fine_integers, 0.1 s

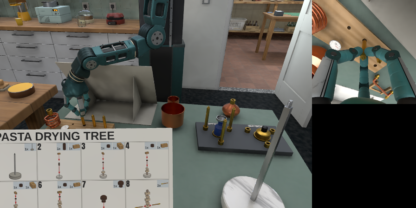R 232 -336 88, 0 0 -100, -5 100 0, 5, tips 0 -12 150, 9 5 150, -10 6 150. Base. Camera 935 -8 550, -86 -2 -51, -2 100 -1
23185,-33560,8758,854,-31403,35,527,0,-1194,15023,852,492,14969,-956,552,14985,0,0,0

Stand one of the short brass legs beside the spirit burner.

23636,-33410,13036,1909,-31347,36,1548,0,938,13740,-1683,-971,12902,1697,-921,12909,0,-1,0
